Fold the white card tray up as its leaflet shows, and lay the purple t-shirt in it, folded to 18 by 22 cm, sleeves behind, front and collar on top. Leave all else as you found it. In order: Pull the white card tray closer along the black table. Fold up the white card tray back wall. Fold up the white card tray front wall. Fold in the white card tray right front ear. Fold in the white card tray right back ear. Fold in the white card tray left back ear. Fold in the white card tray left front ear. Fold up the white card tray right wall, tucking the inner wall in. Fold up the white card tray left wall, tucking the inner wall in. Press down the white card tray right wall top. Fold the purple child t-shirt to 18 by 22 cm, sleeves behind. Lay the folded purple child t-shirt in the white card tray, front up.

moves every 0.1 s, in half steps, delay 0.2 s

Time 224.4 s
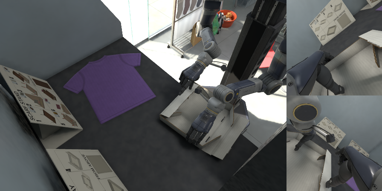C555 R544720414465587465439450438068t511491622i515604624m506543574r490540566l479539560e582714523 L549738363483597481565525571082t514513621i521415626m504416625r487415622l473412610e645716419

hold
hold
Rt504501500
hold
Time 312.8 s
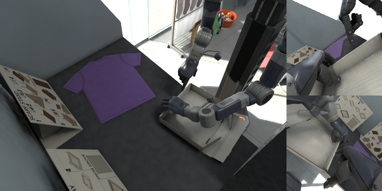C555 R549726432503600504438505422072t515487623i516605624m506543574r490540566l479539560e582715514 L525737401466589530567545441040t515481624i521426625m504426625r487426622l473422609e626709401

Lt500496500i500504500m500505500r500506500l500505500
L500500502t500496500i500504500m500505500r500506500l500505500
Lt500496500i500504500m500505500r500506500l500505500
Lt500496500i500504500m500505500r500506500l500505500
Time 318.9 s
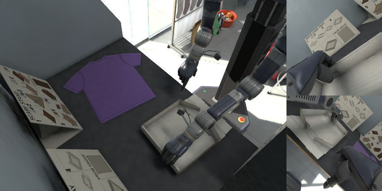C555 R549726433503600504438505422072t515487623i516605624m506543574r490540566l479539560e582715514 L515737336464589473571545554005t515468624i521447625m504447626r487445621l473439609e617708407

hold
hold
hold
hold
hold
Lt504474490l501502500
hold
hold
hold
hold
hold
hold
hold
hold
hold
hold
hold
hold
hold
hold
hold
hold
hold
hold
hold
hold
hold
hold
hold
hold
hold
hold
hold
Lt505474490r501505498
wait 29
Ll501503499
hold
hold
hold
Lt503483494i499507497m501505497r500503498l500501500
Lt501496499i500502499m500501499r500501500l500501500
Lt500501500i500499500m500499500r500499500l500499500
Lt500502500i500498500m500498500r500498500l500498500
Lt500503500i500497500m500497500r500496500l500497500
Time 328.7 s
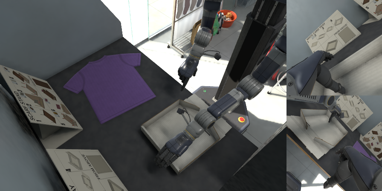C555 R549726433503600504438505422072t515487623i516605624m506543574r490540566l479539560e582715514 L515735336464589473571545554096t516514621i521394624m504394625r488393621l472396603e616707407

Lt503496501
hold
Lt503495501
Lt503494502
hold
Lt503493502
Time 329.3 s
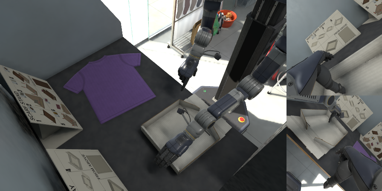C555 R549726433503600504438505422072t515487623i516605624m506543574r490540566l479539560e582715514 L515735337464590473571545554096t516514622i521394624m504394625r488393621l472396603e616707407

hold
Lt504494501
Lt505497500
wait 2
Lt502499500
Lt503499501
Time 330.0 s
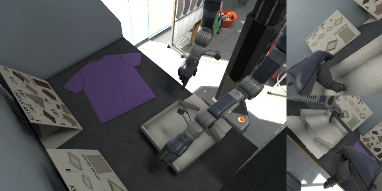C555 R549726433503600504438505422072t515487623i516605624m506543574r490540566l479539560e582715514 L515735336464589473571545554096t519509622i521394624m504394625r488393621l472396603e616707407

hold
Lt501500500
Lt499499500
Lt498499500
hold
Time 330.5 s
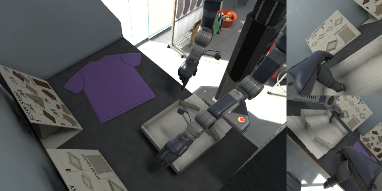C555 R549726433503600504438505422072t515487623i516605624m506543574r490540566l479539560e582715514 L515735336464589473571545554096t520509623i521394624m504394625r488393621l472396603e616707407

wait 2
Lt498499500
hold
L504512500
L504508500t497499500
L502504500
L502496498
L502484498t497499500
L500472500t498501501
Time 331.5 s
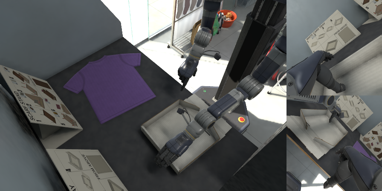C555 R549726433503600504438505422072t515487623i516605624m506543574r490540566l479539560e582715514 L515735337464589473571545554096t519508622i521394624m504394625r488393621l472396603e616708408

L500464502t499503501
L500462502t499503500
L502462502t500502500
L504468502
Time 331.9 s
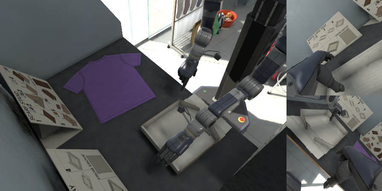C555 R549726433503600504438505422072t515487623i516605624m506543574r490540566l479539560e582715514 L515731336463589473571546554096t515510623i521394624m504394625r488393621l472396603e616708407

L502482502t500501500
hold
hold
hold
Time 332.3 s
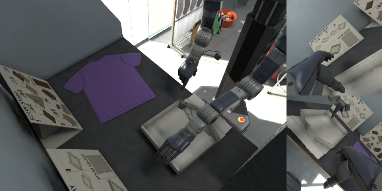C555 R549726433503600504438505422072t515487623i516605624m506543574r490540566l479539560e582715514 L515724336463589473571546554096t515512623i521394624m504394625r488393621l472396603e616707407

hold
hold
hold
L502498502
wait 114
L525476515
L549456530498500500500
L562456540
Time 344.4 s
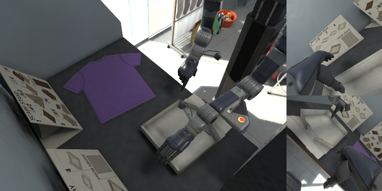C555 R549726433503600504438505422072t515487623i516605624m506543574r490540566l479539560e582715514 L515724337463589473571546554096t515512623i521394624m504394625r488393622l472396603e616707407

L564468543
L568480547498500502500
L572488549
L574492551
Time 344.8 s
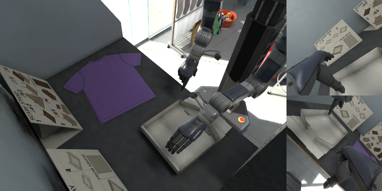C555 R549726433503600504438505422072t515487623i516605624m506543574r490540566l479539560e582715514 L529715345463588471570547553096t515512623i521394624m504394625r488393622l472396603e625712413

L574494553498502502500
L574496555
R502498498500498500500 L574498555
R503490486498486502500 L574502555500500502500
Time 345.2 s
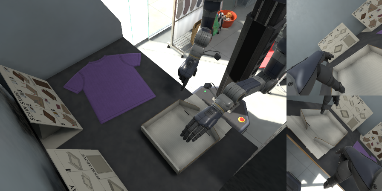C555 R549726433503600504438505422072t515487623i516605624m506543574r490540566l479539560e582715514 L545714357461587470570549552096t515512623i521394624m504394625r488393622l472396603e640716421

R507480472496472502500 L574506555498500502500
R507478464496466502500 L572510555496500504500
R509480464496466504500 L572516553494500506500
R511484464496466502500 L572522553494500508500
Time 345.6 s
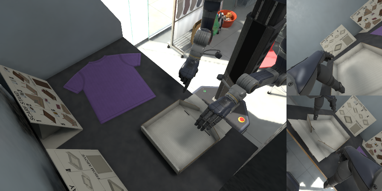C555 R550723428502600503449503414072t515487623i516605624m506543574r490540566l479539560e582716511 L561714369459586469569551551096t515512623i521394624m504394625r488393622l472396603e660715431

R513488463496466500500 L568526555494500508500
R515494463498466500500 L566532553494500508500
R516498461498466500500 L564536551494500508500
R518500459498466500500 L560544552492500510500
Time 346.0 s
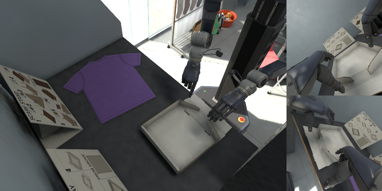C555 R552720419500600501474501403072t515487623i516605624m506543574r490540566l479539560e579716502 L576719380454582465565558549096t515512623i521394624m504394625r488393622l472396603e683703446

R518502459500466500500 L556550548491500514500
R518504461500466500500 L550558542489502516500
R520504461500466500500 L545564536487502519500
R520502459498466500500 L543570524485500519500
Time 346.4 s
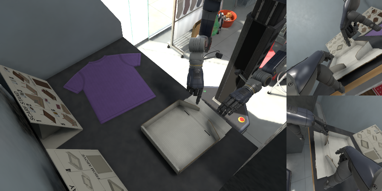C555 R556721410500600501500501400072t515487623i516605624m506543574r490540566l479539560e576715494 L589729391447575460559567545096t515512623i521394624m504394625r488393622l472396603e688686468

R520502459498466500500 L539574514487500519500
R518506459500466500500 L534576503489502516500
R518510461500466500500 L530572497491500514500
R521516465500466500500 L516546497494500508500
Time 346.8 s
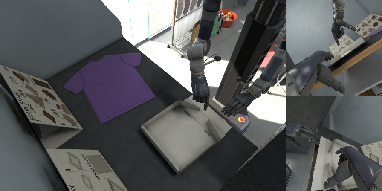C555 R561721401499600500527500404072t515487623i516605624m506543574r490540566l479539560e573713486 L598745395437562452550579537096t515512623i521394624m504394625r488393622l472396603e683685473

R521522467500466500500
R517530473498468498500 L500500502
R513538479498472498500
R510548488500482500500
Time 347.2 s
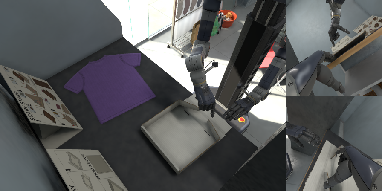C555 R565727392500600501554501416072t515487623i516605624m506543574r490540566l479539560e569710477 L601753395434557450545582534096t515512623i521394624m504394625r488393622l472396603e680692469

R506550492
R504532498
R502510502
hold
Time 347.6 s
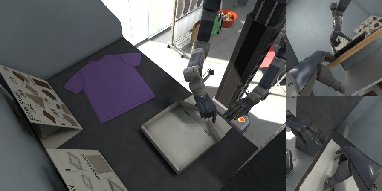C555 R566736390500600501560501420072t515487623i516605624m506543574r490540566l479539560e569710477 L601753395434557450546582534096t515512623i521394624m504394625r488393622l472396603e680692469

hold
hold
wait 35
R490502494500500498500
R479506485502500496500
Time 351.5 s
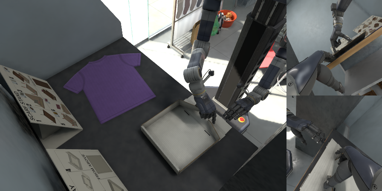C555 R566737390500600501560501420072t515487623i516605624m506543574r490540566l479539560e569710477 L601753395434557450546582534096t515512623i521394624m504394625r488393622l472396603e680692469

R475506481504502494500
R473506483504502494500
R473506483504500494500
R475504483504500492500
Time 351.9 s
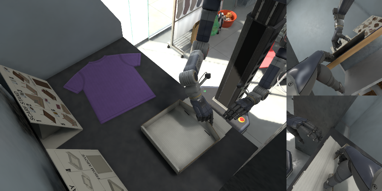C555 R562738386503600503559500420072t515487623i516605624m506543574r490540566l479539560e567708474 L601753395434557450546582534096t515512623i521394624m504394625r488393622l472396603e680692469

R475504483506500492500
R475506483506500492500
R475506483506500492500
R475506483506500492500
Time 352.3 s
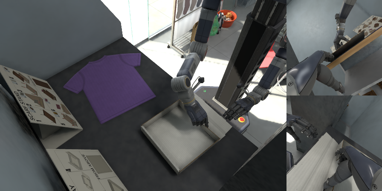C555 R557739382510599507560500420072t515487623i516605624m506543574r490540566l479539560e563704467 L601753395434557450546582534096t515512623i521394624m504394625r488393622l472396603e680692469

R475506483504500494500
R477506485504500494500
R486504491i499500500
hold
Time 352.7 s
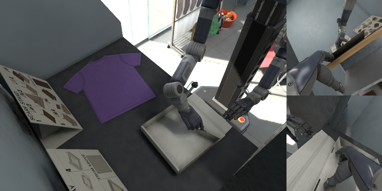C555 R551741378516598511560500420072t515488623i516605624m506543574r490540566l479539560e559698461 L601753395434557450546582534096t515512623i521394624m504394625r488393622l472396603e680692469

R500498502
hold
hold
R500504502
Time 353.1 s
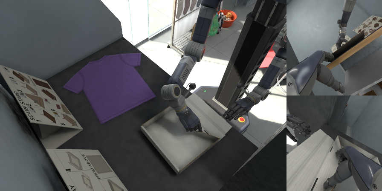C555 R550741378517598512560499420071t515488623i515605624m506543574r490540566l479539560e557696459 L601753395434557450546582534096t515512623i521394624m504394625r488393622l472396603e680692469

R500510502
R502512502
R502514502
hold
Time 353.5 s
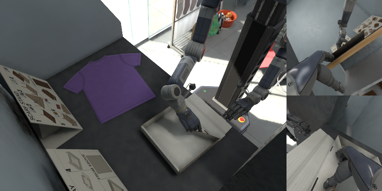C555 R550742377517598511560499420072t516487623i515605624m506543574r490540566l479539560e557696459 L601753395434557450546582534096t515512623i521394624m504394625r488393622l472396603e680692469

R500514504t498502501m500501501 L500500500
Ri500501500
hold
Rt497503501
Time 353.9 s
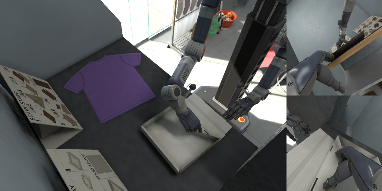C555 R550742377516598511560499420073t517486623i516605624m506544574r490540566l479539560e557696458 L601753395434557450546582534096t515512623i521394624m504394625r488393622l472396603e680692469

hold
Rt496503501i499501499
Rt496504501
L498500500
Rt496504501i499502499 L492502494
Rt495505501 L485502487
Ri498503499 L481504485
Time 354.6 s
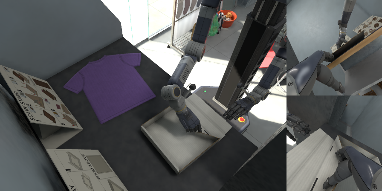C555 R550742377516598511559499420073t516486623i516604624m506544575r490540566l479539560e557696458 L601753395434557450546582534096t515512623i521394624m504394625r488393622l472396603e680692469

L481504485500502500500
L481502485
Rt495506501i499502499 L481500487
L481496487
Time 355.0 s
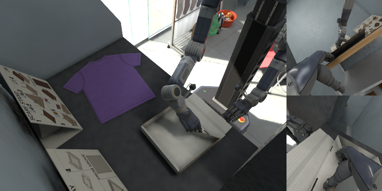C555 R550742377516598511559500420073t516486623i515605624m506544575r490540566l479539560e557696458 L597754392434557451546582534096t515512623i521394624m504394625r488393622l472396603e678695466

L481492487
Rt495506502 L486486489502500498500
Rt495507502 L490482492
L492478494504500494500
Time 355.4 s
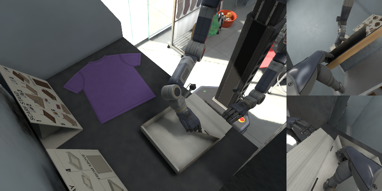C555 R550742377516598512559500420073t516487622i515606624m506544575r490540566l479539560e557696458 L593753389434557451546582534096t515512623i521394624m504394625r488393622l472396603e677697464

L492474496506500492500
L494474498508500492500
L496474498508500490500
L496474496506500490500
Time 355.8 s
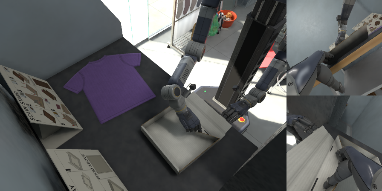C555 R550742377516598512559500420072t516487623i515606624m506544575r490540566l479539560e557696458 L591749387437561453549579536096t515512623i521394624m504394625r488393622l472396603e679695465

Rt494507501 L496474496506500490500m500498500
L494474494508500490500
L492474494508500490500m500497500
L492474492508500490500
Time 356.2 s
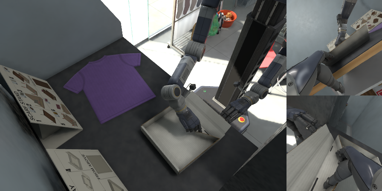C555 R550742377516598512559500420072t515487623i515606624m506544575r490540566l479539560e557696458 L590743387442569456555573541096t515512623i521394624m504395625r488393622l472396603e683692466

L492474492508500490500m500497500
Rt495508502 L490476492510500488500m500496499
L488476490509498486500
Ri500501499 L488476490509498486500
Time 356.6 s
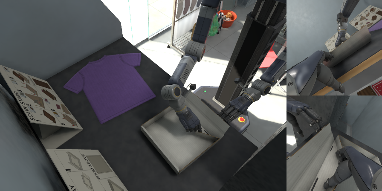C555 R550742377516598512559500419073t515487622i515606624m506544575r490540566l479539560e557696458 L589738386448576461561565545096t515512623i521394624m504395626r488393622l472396603e688691462

L488476490509500486500
L488478488511500486500
Rt494508501 L486478489511500486500e509524430
L486482489509500486500m500496499e499526432
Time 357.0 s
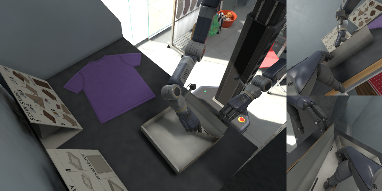C555 R550742377516598512559500419072t515487623i515605624m506544575r490540566l479539560e557696458 L587733384457584467568554550096t515512623i521394624m504394626r488393622l472396603e693694452

Rt494507501 L486484491511500484500e486528443
Rt494507501 L486484491511500484500m500496498e470532453
Ri499503498 L486484491509500484500e465532465
Rt494507500 L492490494506500490500e473520481
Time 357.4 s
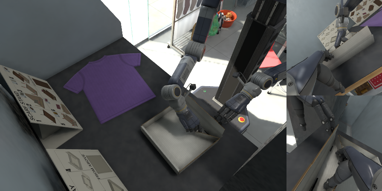C555 R550742377516598512559500419073t515487622i515605624m506544575r490540566l479539560e557696458 L584729382467591476573541554096t515512623i521394624m504393626r488393622l472396603e692699438

Ri499504498
Rt492507501i499504498 Lm500498500
Rt496505501i499504498
Rt496505501
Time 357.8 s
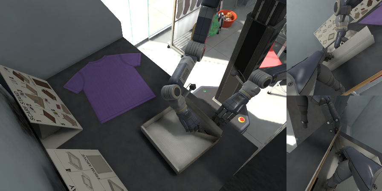C555 R550742377516598512559500419072t515487622i515606624m506544575r490540566l479539560e557696459 L582727381474594480576533556096t515512623i521394624m504392624r488393622l472396603e687704433

Lm500499500
Rt497505500i499505497 Lm499500500
Rt498505500
Rt501504501
Rt502504501i500505497
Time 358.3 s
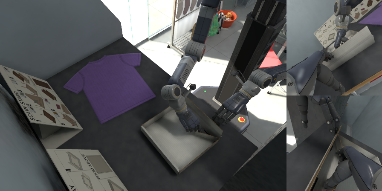C555 R550742377516598512559500420072t515488622i515607623m506544575r490540566l479539560e557696458 L582727381473594480576533556096t515512623i521394624m504393625r488393622l472396603e687703433

hold
R502514504t496504501i499506497 Lm500500501
Rt497504501
Rt500504501 L498498498502500498500
L492496494506500494500
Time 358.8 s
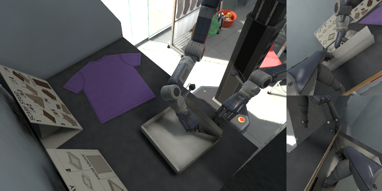C555 R550743377517598511560499420072t517488622i516607623m506544575r490540566l479539560e557696459 L582727381473594480576533556096t515512623i521394624m504393625r488393622l472396603e688703433

Rt496504501i499506497 L488494492506500492500m500500499
L488494492506500492500
Rt496504501 L488496490506500494500m500499499
L488496490506500494500
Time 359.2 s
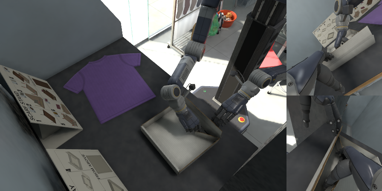C555 R550743377517598511560499420072t517488622i515607623m506544575r490540566l479539560e557696459 L581726380477596482577529557096t515512623i521394624m504394626r488393622l472396603e683706432

Rt497504501 L488498490506500492500
Rt501503501 L488500490506500492500i499499500m500498500
Rt498504501 L490500494504500494500
Rt496504501
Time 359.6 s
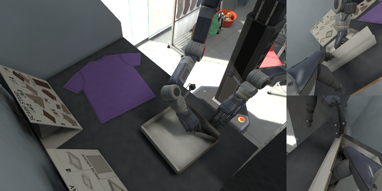C555 R550743377516598511559499420072t516489622i515607623m506544575r490540566l479539560e557696459 L579726378482597486578523558096t515512623i521395624m504395625r488393622l472396603e675710430

Rt497504501 Li500497499
Rt499504501
Rt497504500i499506496 Li500496498m501496499
R502512502t498504501 L500506498
R502504504t497504501 L500508500502500498500i500495498
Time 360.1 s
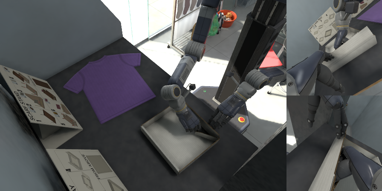C555 R550743377516598511559500420072t516489622i515607623m506544575r490540566l479539560e557696459 L578725378484598488579520558096t515512623i521396625m503395625r488393622l472396603e671712429

R502502504t499504501 L500508500m501496500
Rt497503501 Li500496499m501496500
R500488498 L498506500502500498500m501496500
R494464496502500498500t499503500 L498506500502500496500i500497499
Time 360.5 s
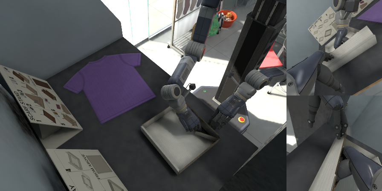C555 R550742378516598512560500420071t515490622i514609622m506544575r490540566l479539560e557696459 L578726377484598488579520558096t515512623i521395625m504394625r488393622l472396603e671712429

R486448495500500500500t500500501i501500500 L498502500
R482444499498498504500t501496500i502498501 L500498500502500498500i500501501m500499500
R478446505496500506500 L500498502
R474450509494502506500i501500500 L498498500502500498500m499500500
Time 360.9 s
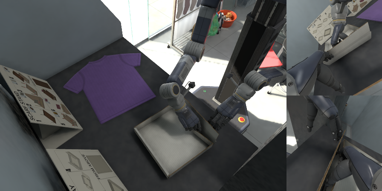C555 R548736377516598512559500420069t514492623i514609622m506544575r490540566l479539560e556694457 L577727377486598489579518559096t515512623i521392623m505391625r488393622l472396603e670712429

R471456515494504506500t501499500i500501500 L496496500502500496500m499501500
R467460523494506508500 L496498500502500496500m499502500
R467466531494506508500 L496498500502500496500m500502500
R469474537496506506500 L496498498504500496500
